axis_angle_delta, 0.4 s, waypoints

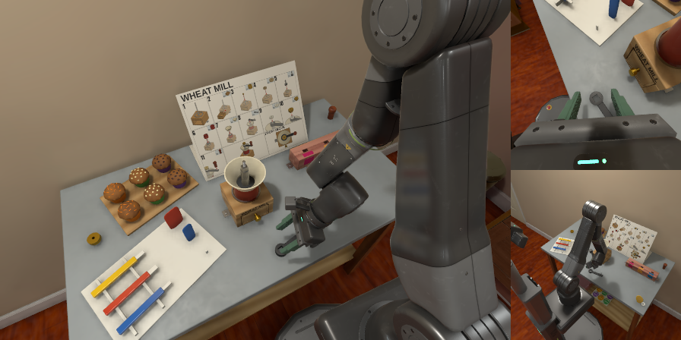R 369 107 84, 14 52 -84, 96 -26 0, 56. Base. Camera 116 281 764, 58 -22 -79, -38 -93 -1

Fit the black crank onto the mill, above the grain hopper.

position: -0.1 0.2 -6.8; rotation: 0.41 0.10 0.91 0.8
base: 0.0 0.0 0.0
